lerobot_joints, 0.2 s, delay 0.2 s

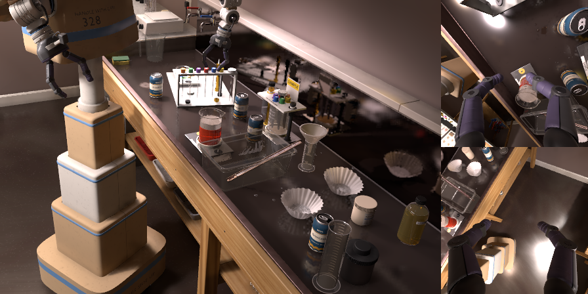R joints 102 80 -72 117 -84 3 -139, 415 -420 486, 54 17 -82, 3 -98 -18, 84, tips 0 -51 146, 0 50 146. L joints 98 62 -110 93 -80 16 -27, 320 416 287, -18 -16 -97, 83 51 -24, 40, tips 0 29 146, 0 -28 147. Torso joints 746. Base. Camera 1449 -1269 1059, -46 73 -50, 82 56 7
{"right_j1.pos": 102.3, "right_j2.pos": 80.1, "right_j3.pos": -71.6, "right_j4.pos": 117.2, "right_j5.pos": -83.6, "right_j6.pos": 3.4, "right_j7.pos": -139.0, "right_grip.pos": 67, "right_thumb_x.pos": 0.0, "right_thumb_y.pos": -50.8, "right_thumb_z.pos": 146.0, "right_index_x.pos": 0.0, "right_index_y.pos": 49.9, "right_index_z.pos": 146.5, "left_j1.pos": 97.7, "left_j2.pos": 61.6, "left_j3.pos": -110.3, "left_j4.pos": 93.4, "left_j5.pos": -80.4, "left_j6.pos": 16.4, "left_j7.pos": -27.5, "left_grip.pos": 31, "left_thumb_x.pos": 0.0, "left_thumb_y.pos": 28.7, "left_thumb_z.pos": 146.1, "left_index_x.pos": 0.0, "left_index_y.pos": -27.6, "left_index_z.pos": 146.7, "t1.pos": 746.1, "forward.pos": 0.0, "left.pos": 0.0, "turn_left.pos": 0.0}

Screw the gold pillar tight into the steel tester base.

{"right_j1.pos": 101.8, "right_j2.pos": 80.2, "right_j3.pos": -71.8, "right_j4.pos": 117.3, "right_j5.pos": -83.0, "right_j6.pos": 3.1, "right_j7.pos": -139.1, "right_grip.pos": 67, "right_thumb_x.pos": 0.0, "right_thumb_y.pos": -50.8, "right_thumb_z.pos": 146.0, "right_index_x.pos": 0.0, "right_index_y.pos": 50.1, "right_index_z.pos": 146.5, "left_j1.pos": 102.0, "left_j2.pos": 72.8, "left_j3.pos": -120.9, "left_j4.pos": 83.5, "left_j5.pos": -76.4, "left_j6.pos": 20.3, "left_j7.pos": -19.5, "left_grip.pos": 32, "left_thumb_x.pos": 0.0, "left_thumb_y.pos": 28.6, "left_thumb_z.pos": 146.1, "left_index_x.pos": 0.0, "left_index_y.pos": -28.0, "left_index_z.pos": 146.8, "t1.pos": 748.7, "forward.pos": -0.1, "left.pos": 0.0, "turn_left.pos": 0.0}
